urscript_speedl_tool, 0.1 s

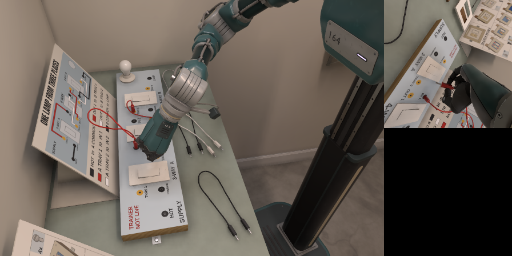R -115 653 559, -53 74 43, -19 38 -90, 0, tips 17 35 106, 19 55 108, 7 45 63, -10 43 56, -22 42 51. Base. Camera 787, 1 72 69, 100 -1 0

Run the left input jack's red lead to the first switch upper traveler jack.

speedl(in_tool([-0.055, 0.227, 0.012, -0.88, -0.56, 0.45]), a=5)
rq_move(255)
set_thumb([0.000, 0.000, 0.000])
set_index([0.000, 0.000, 0.000])
set_middle([0.000, 0.000, 0.000])
set_ring([0.000, 0.000, 0.000])
set_little([0.000, 0.000, 0.000])
set_base([0.000, 0.000, 0.00])
